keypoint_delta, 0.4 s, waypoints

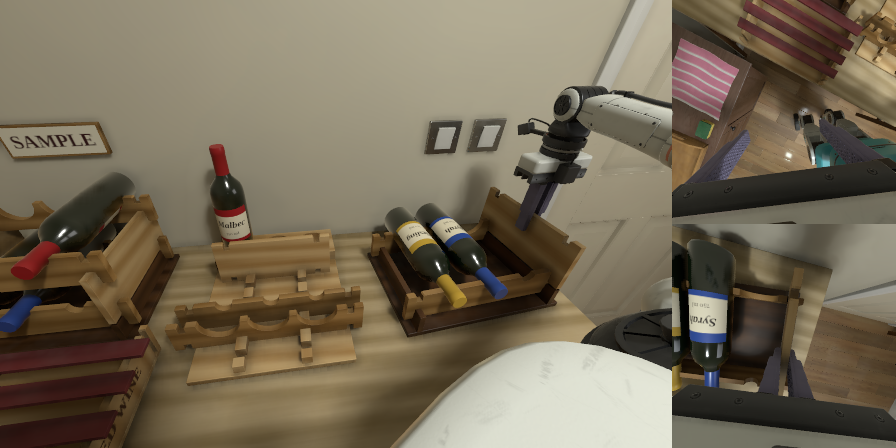R 440 370 546, 0 100 0, 97 0 22, 12. L -390 155 -110, 0 100 0, 73 0 68, 128. Base. Head -43 34. Camera 514, 0 56 83, 100 0 0

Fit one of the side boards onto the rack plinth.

R499501500484500496516500503 L500500500 B500500500
